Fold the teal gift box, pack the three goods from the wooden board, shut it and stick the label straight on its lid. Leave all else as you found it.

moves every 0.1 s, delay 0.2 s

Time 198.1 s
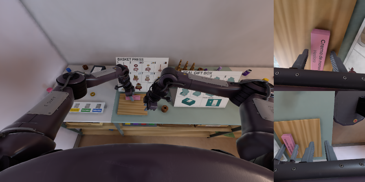C555 R515645315474597500500500400026e601569291 L492672352526596488502512599056e436573304 E500554

L499499498500500500497
hold
L499499498500500500497
hold
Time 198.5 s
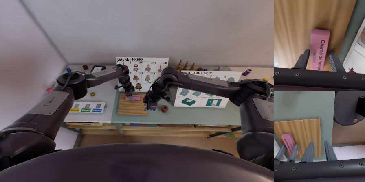C555 R515645315474597500500500400026e601569291 L492672352526596488502512599050e436573304 E500554

L500499499500500500497
hold
L499499498500500500497
L499499498
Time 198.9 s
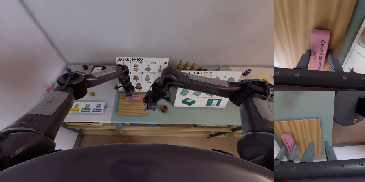C555 R515645315474597500500500400026e601569291 L492672352526596488502512599044e436573304 E500554

L499499498500500500497
L500499498
L500499498500500500497
hold
